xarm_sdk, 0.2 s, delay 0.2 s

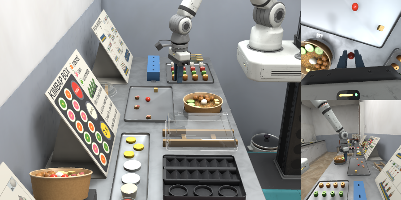R 474 290 98, 1 0 -100, 37 -93 1, 19. Base. Camera 558 1808 664, 2 -92 -40, -100 -2 0
arm.set_servo_cartesian([473.5, 290.4, 97.6, 179.7, -0.6, 21.8])
arm.set_gripper_position(148)
base.move(0.0, 0.0, 0.0)

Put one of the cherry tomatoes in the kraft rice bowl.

arm.set_servo_cartesian([421.3, 389.9, 95.0, 179.9, -0.5, 21.8])
arm.set_gripper_position(131)
base.move(-0.1, 0.0, 0.0)
